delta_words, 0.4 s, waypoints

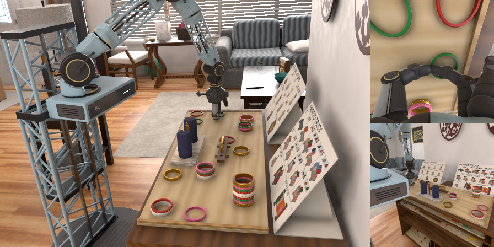R 122 705 1687, 4 99 12, 25 -13 96, 0, tips 0 -15 157, 30 122 160, 0 7 160, -30 120 160. Base. Camera 723, -3 40 92, 100 7 0

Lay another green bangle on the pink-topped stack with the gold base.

R right 15 up 28 near 12 cw 5t500505498i500492507m500493496r500492505 B500500500
